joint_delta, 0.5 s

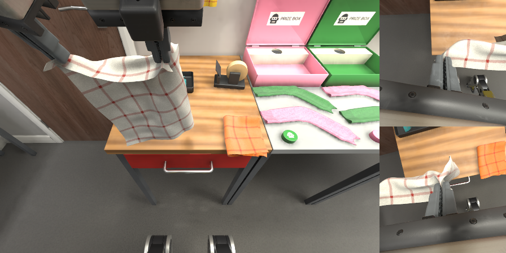R joints 117 8 -81 106 -85 98 99, 361 43 1117, 43 0 -91, 1 -100 0, 3. L joints 112 58 -72 131 -82 102 59, 360 203 1118, 43 0 -90, -23 -97 -11, 3. Torso joints 383. Base. Head 0 52. Camera 115 0 1249, 62 0 -79, 0 -100 0

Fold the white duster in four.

R481502527509578512522497 L501499510505596530528501
